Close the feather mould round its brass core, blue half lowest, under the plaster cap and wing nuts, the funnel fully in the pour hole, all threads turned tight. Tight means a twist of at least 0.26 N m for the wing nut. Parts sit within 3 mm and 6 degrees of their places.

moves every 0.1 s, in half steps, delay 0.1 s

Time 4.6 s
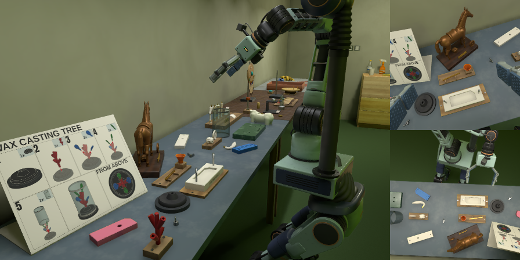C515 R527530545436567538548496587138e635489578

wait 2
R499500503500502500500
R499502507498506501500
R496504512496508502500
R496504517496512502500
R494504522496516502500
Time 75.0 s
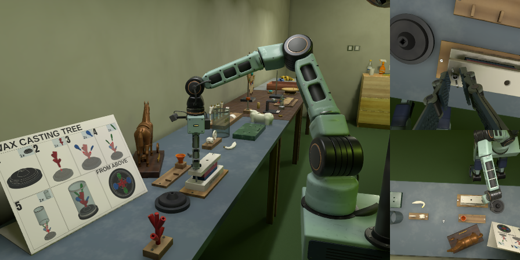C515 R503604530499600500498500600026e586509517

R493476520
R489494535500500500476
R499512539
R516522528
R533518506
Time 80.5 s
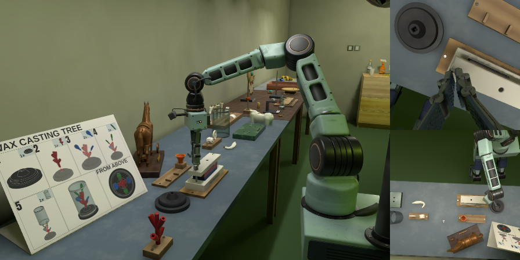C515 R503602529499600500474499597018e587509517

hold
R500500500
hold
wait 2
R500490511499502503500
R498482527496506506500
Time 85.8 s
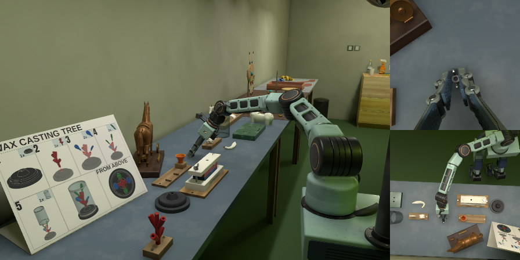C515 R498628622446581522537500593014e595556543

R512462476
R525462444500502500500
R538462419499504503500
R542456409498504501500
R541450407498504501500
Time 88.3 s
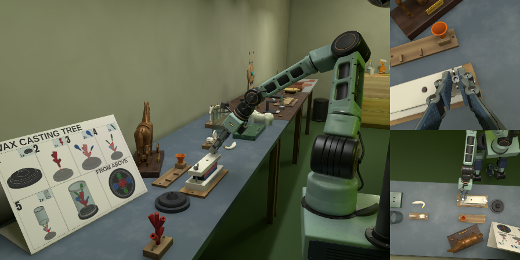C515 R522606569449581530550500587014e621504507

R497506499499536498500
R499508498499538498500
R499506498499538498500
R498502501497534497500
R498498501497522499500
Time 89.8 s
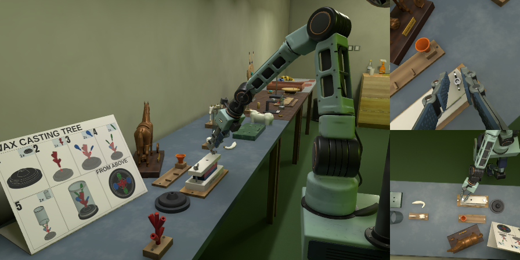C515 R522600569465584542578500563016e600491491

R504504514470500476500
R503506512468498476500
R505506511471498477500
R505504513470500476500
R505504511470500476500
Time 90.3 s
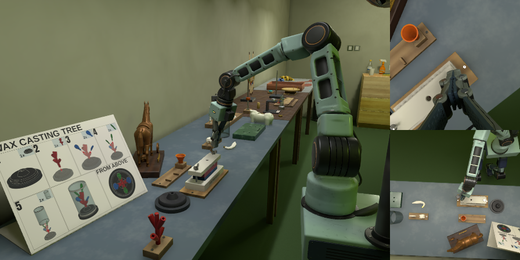C515 R523601573486598517577501563000e598503510

R507506512473500477500
R518512508480500482500
R528518499489500489500
R526514480
R513506458
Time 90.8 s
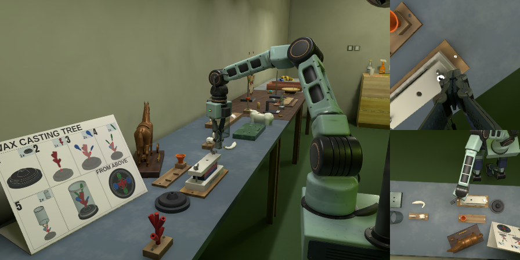C515 R528604573499600501577500564000e594510519

R489500446500492500500
R466500449500482500500
R448502469500478500500
R437500494500476500500
R447502529498476501500
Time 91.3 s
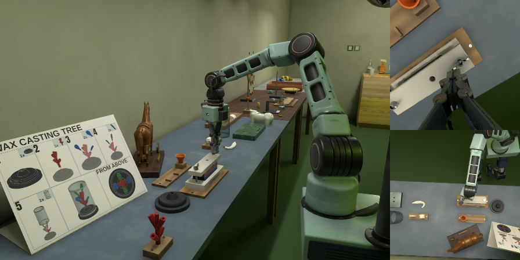C515 R519604563499600501567500574000e590509517

R464502550498478501500
R499502559500478500500
R527502556502478499500
R551500535501478502500
R561500507501478502500
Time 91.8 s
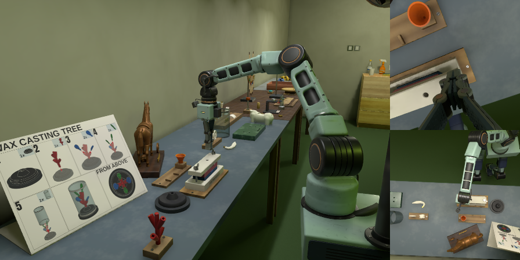C515 R520605576499600500550501587000e590517524

R554500473502478499500
R538500452502478499500e544472475
R503500440500476500500
R477500445499476498500
R450500462497476499500
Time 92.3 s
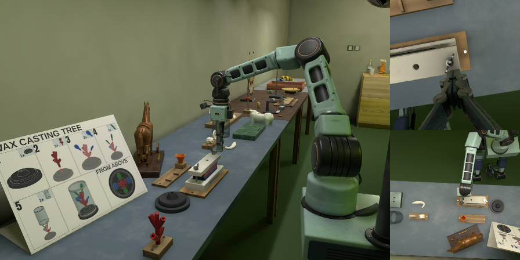C515 R526605565499600501530499596000e598511519

R440500490498478501500
R445502523498478501500
R461502547500478500500
R494502559500478500500
R522502558501478502500
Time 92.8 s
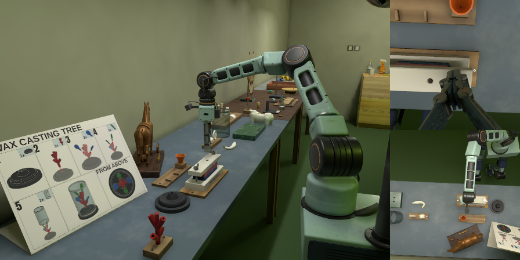C515 R514605569499600500511500599000e590517525

R548500537501478502500
R560500510500478500500
R557500481502478499500
R538500456500478500500
R508498440500478500500
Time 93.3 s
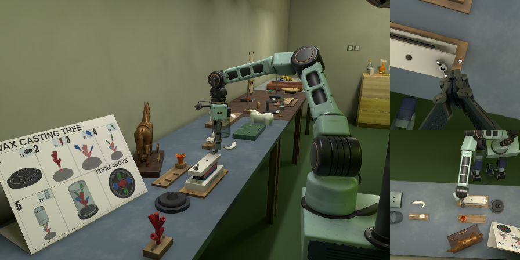C515 R527605572498600500488499599000e600516524

R482500440500478500500
R453500461500478500500
R441500488497478499500
R440502518497476499500
R460502545500478500500
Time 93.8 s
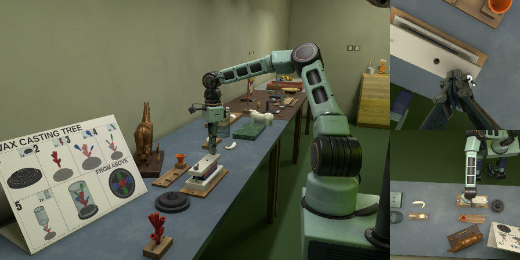C515 R517605565499600500467500594000e594518525

R488502559501478502500
R517502558501478502500
R545502540500478500500
R559500517500478500500
R558500483500478500500
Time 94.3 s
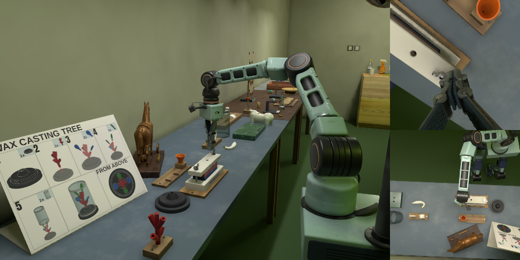C515 R522605576499600499448500585000e597523529

R543500456502478499500
R515500442500478500500
R483498442500478500500
R455500460499478498500
R438500480498476501500
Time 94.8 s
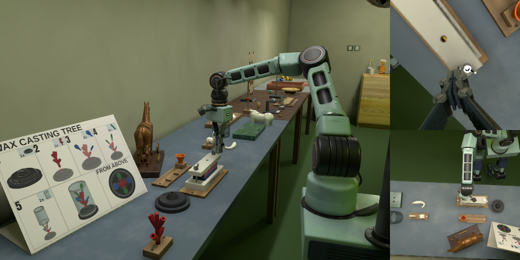C515 R523605564499600501431499572000e602518526

R443502515498478501500
R457502542500478500500
R483502557500478500500
R513502557500478500500
R533500547501478502500
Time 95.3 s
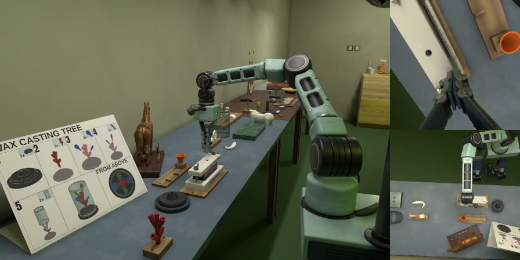C515 R516605573499600499417500556000e593527532

R537498526501480502500
R522490502502486499500
R510482487
R501484476500500500500
R502490473500502500530
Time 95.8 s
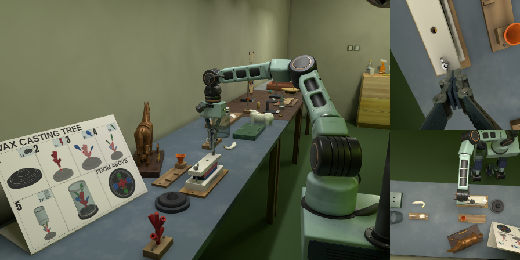C515 R521603574499600500412499547000e598525531

R500494474
R502494478
R502496488
hold
hold
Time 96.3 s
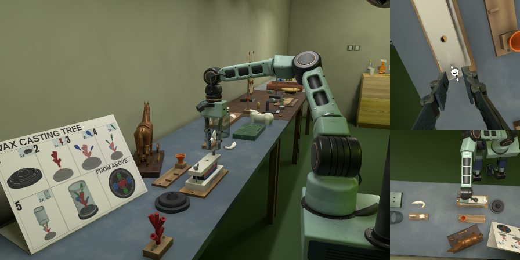C515 R521601570499600500412499548030e599522529

R500502500
hold
hold
hold
R500510500500500500496
R500520500500500500492
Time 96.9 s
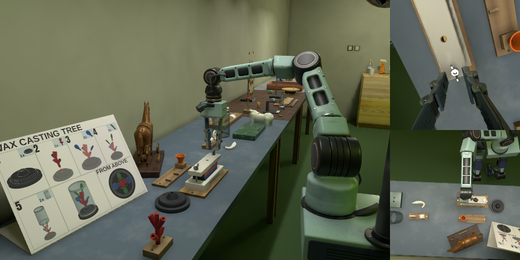C515 R521602570499600500412499548030e599523529

R500526500
R500522500
R499514498
hold
R500500500
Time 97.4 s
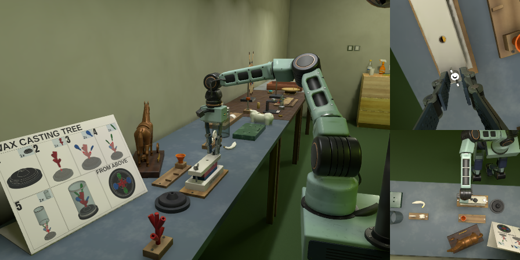C515 R521607569499600500412499548022e599524530

R501500502500500500478
hold
R500500500
hold
hold
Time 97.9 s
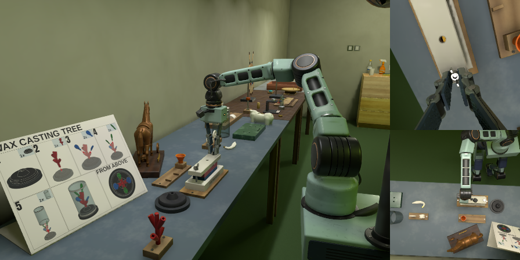C515 R521607570499600500412499548014e599524530

hold
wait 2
R500498500500534500500
R500500500500570500500
R500498500500590500500
R500498500500596500500e489480485
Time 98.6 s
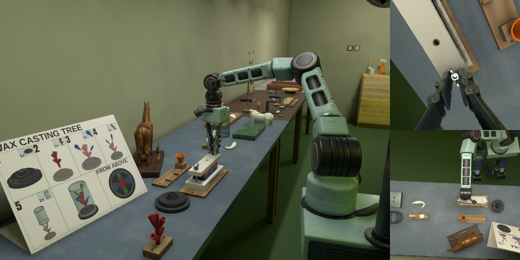C515 R521607570499600500433499574014e598521528

R500498500500584500500
R500498500500568500500
R500498500500554500500
R500498500500548500500
R500498500500546500500
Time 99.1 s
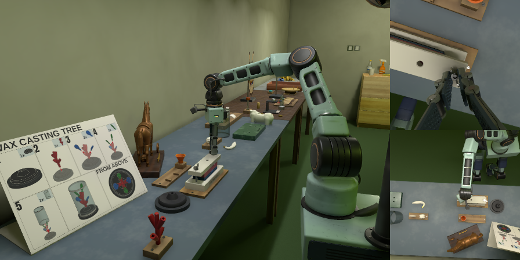C515 R521607570499600500495500600014e595517525

R500498500500546500500
R500498500500546500500
R500498500500546500500
R500498500500546500500
R500498500500546500500
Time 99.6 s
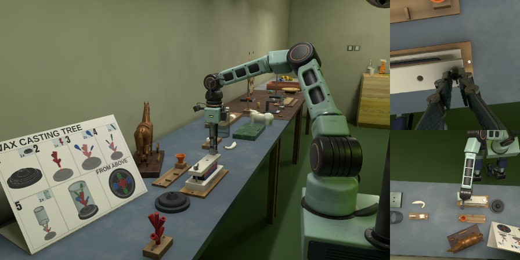C515 R521607570499600500538500593014e593514522

R500498500500546500500
R500498500499546498500
R500498500499546498500
R500498500500546500500
R500498500502546499500
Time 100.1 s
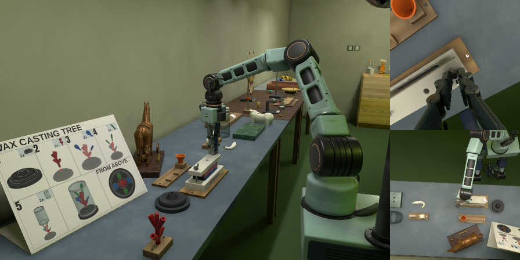C515 R521607570499600500573500568014e590512520

R500498500502546499500
R500498500500546500500
R500500500500546500500
R500500500500546500500
R500500500500548500500e500498500
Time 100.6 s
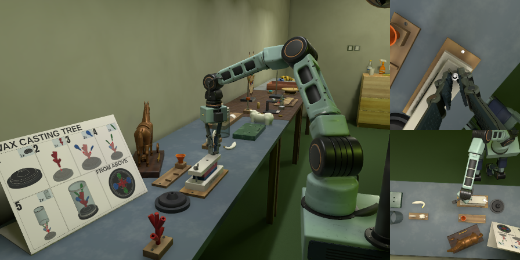C515 R521607570499600501595500531013e587510518

R500500500500548500500e507504506
R500500500500548500500
R500500500500548500500e498498496
R500500500500546500500e505502502
R500500500500546500500
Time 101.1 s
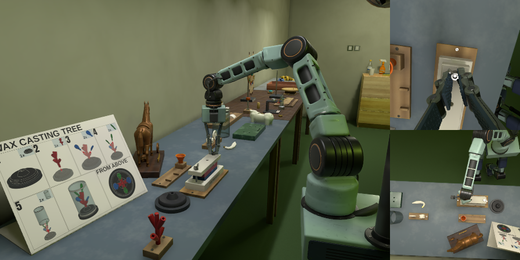C515 R521607570500600501599500489013e588510518

R500500500500550500500
R500500500500548500500e497498497
R500500500500548500500e506504504
R500500500501550502500
R500500500501550502500
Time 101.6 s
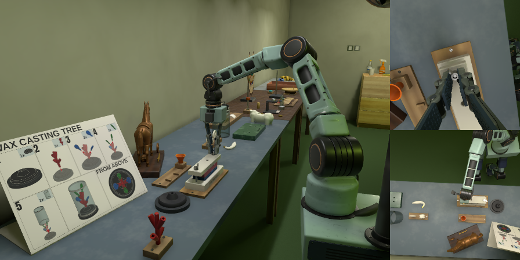C515 R521607570500600501586500450014e588510518

R500500500500538500500e497498499
R500500500500524500500
R500500500500522500500e504504505
R500500500500520500500
R500500500500522500500
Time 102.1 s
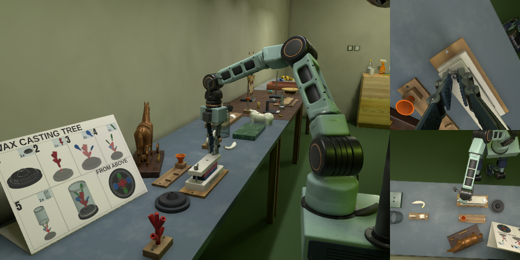C515 R521607570500600501571501430014e588510518

R500500500500494500500
hold
hold
hold
hold
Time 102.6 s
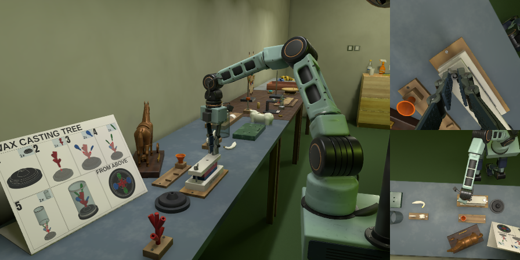C515 R521607570500600501571501430013e588510518

R500500500500508500500
R500500500500518500500
R500500500500516500500
hold
hold
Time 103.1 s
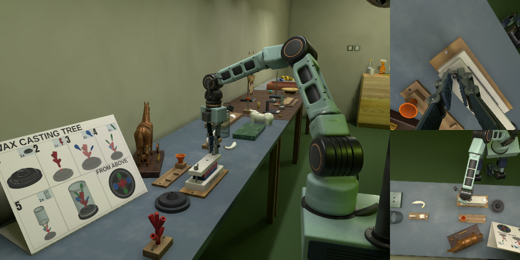C515 R521607570500600501567501426013e588510518

R500500500500506500518
hold
hold
hold
R500498500
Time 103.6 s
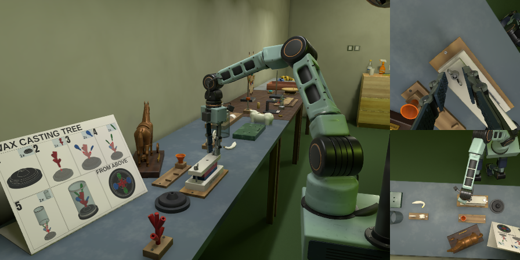C515 R521607570500600501565501424032e587510518

R500486500
R500474500
R500470500
R500474500500494500500
R500484500500468500500
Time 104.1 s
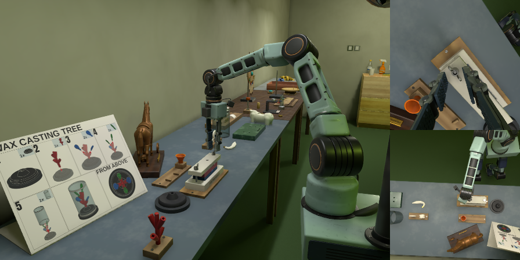C515 R521601570499600501566501425032e588508516

R502494499500440500500
R500502500500428500500
R498502501502430499505
R489496505508452494500
R475490508517478493507
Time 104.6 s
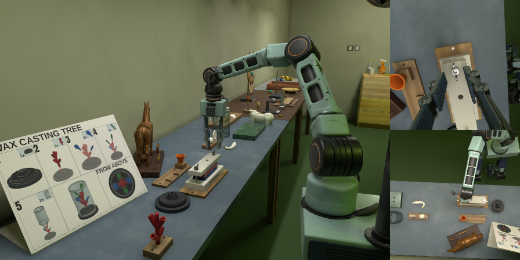C515 R521600570500600504596501472037e590510518

R463492511525488492500
R460496514531490491505
R456498514534488492500
R455496517534486494505e466490480
R457500516534486494500e466492482
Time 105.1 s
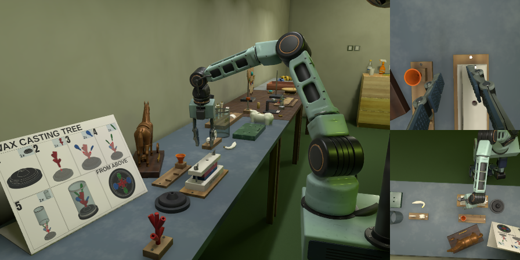C515 R511599573505596528598500482048e582507514

R459504515534488494505e464492480
R457506516535488496500e461496479
R457508516536488498505e460500482
R460510514536488498500
R462510512534488499505
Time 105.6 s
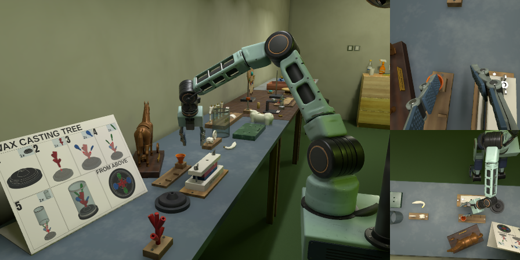C515 R498601578504579561600500495061e569506508

R460512512534486499500
R456514514534486499504
R456514514530488500500
R463510511524492501500
R481504506513496501500
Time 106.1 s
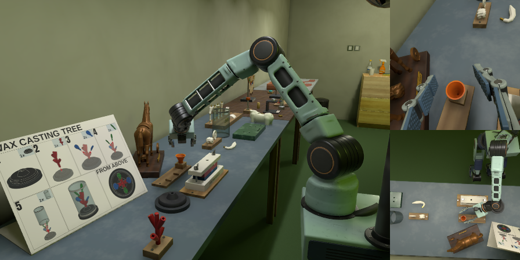C515 R487604581496559581600499505070e558511507

hold
hold
hold
R500516500500496500494
R501532497500494500487
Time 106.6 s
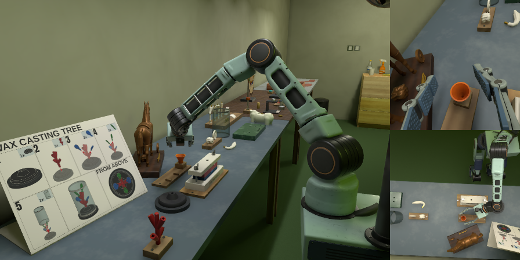C515 R486605581495557582600500507068e557511507

R501546497499496503500
R498550496499496503497
R499544498
R500528500
R502514499
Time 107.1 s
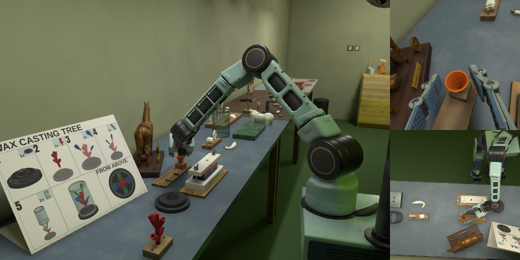C515 R486616581492558581600501510055e554516510

hold
hold
R500500500500500500483
hold
hold
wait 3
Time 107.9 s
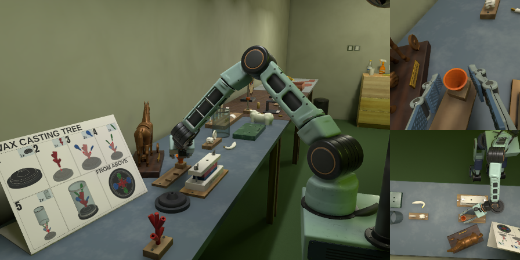C515 R486617581492558581600501510043e554516510

hold
hold
R500496500500500500495
R501480502e511492500
R502462499
R512442488
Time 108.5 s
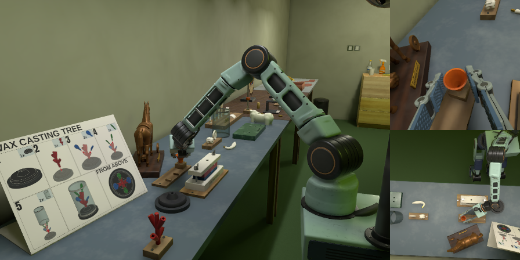C515 R486614581492558581600501510042e556514509

R525428472
R545432453499500498500
R559444439
R565446432
R567448431499500498500
